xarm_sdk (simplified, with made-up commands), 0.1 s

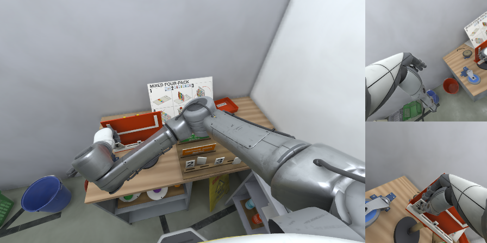R 536 205 1069, 34 -9 -94, 93 17 32, 0, tips 17 40 135, 25 56 135, 6 56 135, -11 53 131. L 419 530 1414, 0 0 -100, -100 0 0, 104, tips 9 10 133, 25 -112 135, 7 -113 135, -11 -113 131. Base. Head -12 48. Camera 132 -12 1608, 65 -14 -75, -21 -98 0
right.set_servo_cartesian([536.4, 204.8, 1069.5, 160.9, 8.0, 97.4])
right.set_gripper_position(0)
right.move_thumb(16.7, 39.7, 134.6)
right.move_index(25.5, 55.5, 135.4)
right.move_middle(6.0, 55.6, 135.1)
right.move_ring(-10.8, 53.3, 131.4)
left.set_servo_cartesian([418.5, 530.4, 1414.2, 179.9, -0.1, -90.0])
left.set_gripper_position(850)
left.move_thumb(8.8, 9.9, 133.1)
left.move_index(24.9, -112.5, 134.8)
left.move_middle(6.5, -112.6, 135.3)
left.move_ring(-11.3, -113.3, 131.3)
base.move(0.0, 0.0, 0.0)
head.move(-12.0, 48.1)

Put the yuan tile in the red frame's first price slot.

right.set_servo_cartesian([536.8, 207.2, 1068.4, 160.9, 8.0, 97.4])
right.set_gripper_position(2)
right.move_thumb(13.7, 57.8, 128.4)
right.move_index(22.6, 45.3, 131.6)
right.move_middle(6.0, 54.3, 133.8)
right.move_ring(-11.1, 49.4, 129.8)
left.set_servo_cartesian([418.3, 530.4, 1414.2, 179.9, 0.0, -90.0])
